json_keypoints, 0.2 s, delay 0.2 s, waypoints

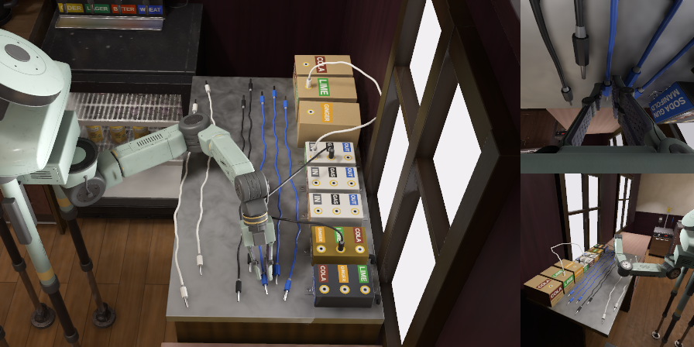R 739 -240 26, 15 -47 -87, 98 17 8, 15. Base. Camera 693 -1164 1433, 2 67 -74, 100 0 3
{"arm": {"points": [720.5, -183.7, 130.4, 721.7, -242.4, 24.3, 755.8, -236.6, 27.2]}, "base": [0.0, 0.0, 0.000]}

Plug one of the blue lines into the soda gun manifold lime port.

{"arm": {"points": [707.3, -191.1, 153.4, 718.9, -240.5, 44.2, 738.5, -238.5, 47.3]}, "base": [0.1, 0.1, 0.000]}
